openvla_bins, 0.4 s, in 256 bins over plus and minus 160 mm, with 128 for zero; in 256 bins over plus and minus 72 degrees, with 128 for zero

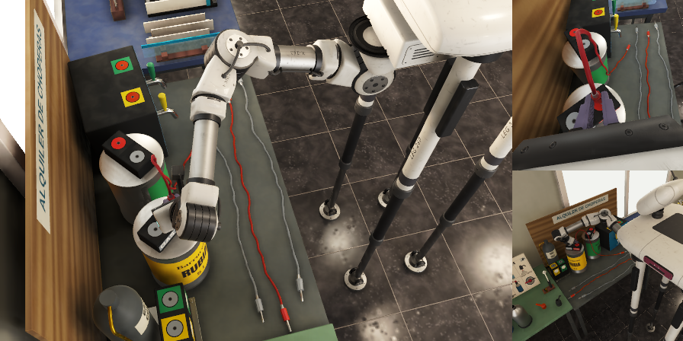R -187 70 1105, -35 -12 93, 86 -43 27, 15. Base. Camera 1305, 0 -52 -85

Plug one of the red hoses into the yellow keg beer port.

128 136 142 127 129 128 0 128 128 128
